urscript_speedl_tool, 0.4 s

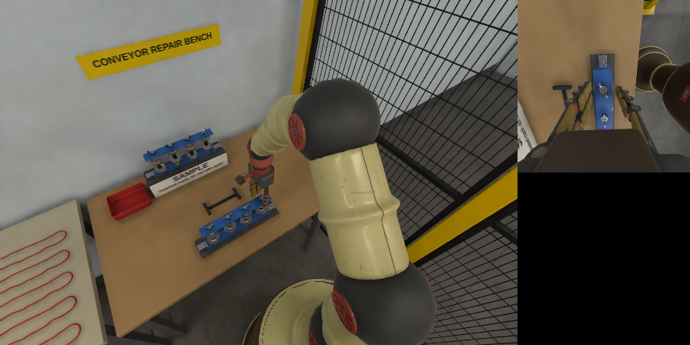R 10 787 501, 0 100 0, 55 -1 -84, 50. Base. Camera 937, 0 78 62, 100 0 0

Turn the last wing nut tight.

speedl(in_tool([0.007, 0.000, 0.002, 0.00, -0.01, 0.00]), a=5)
rq_move(157)
set_base([0.000, 0.000, 0.000])
